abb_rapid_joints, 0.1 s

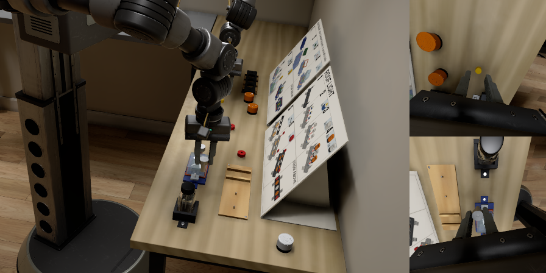R joints 99 11 -127 96 -54 5 -127, 518 -130 90, 0 0 -100, -86 -51 0, 24. L joints 88 52 -123 125 -61 -21 -94, 364 343 47, 1 0 -100, -95 -31 -1, 32. Torso joints 836. Base. Camera 886 -1008 773, -33 77 -54, 89 44 9
T_ROB_R: MoveAbsJ [98.7,11.3,-127.4,95.6,-53.8,5.0,-127.5], vmax, fine, tool0;
T_ROB_R: g_MoveTo 24.0;
T_ROB_L: MoveAbsJ [87.8,52.4,-123.2,125.2,-61.1,-20.9,-94.0], vmax, fine, tool0;
T_ROB_L: g_MoveTo 31.8;
Set_torso [836.2];
Set_base [0.0,0.0,0.0];

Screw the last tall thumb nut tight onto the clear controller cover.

T_ROB_R: MoveAbsJ [99.5,10.8,-128.1,99.5,-52.5,3.8,-142.3], vmax, fine, tool0;
T_ROB_R: g_MoveTo 21.2;
T_ROB_L: MoveAbsJ [88.1,52.5,-123.1,125.5,-61.3,-20.7,-93.7], vmax, fine, tool0;
Set_torso [833.7];
Set_base [-0.1,0.0,0.0];
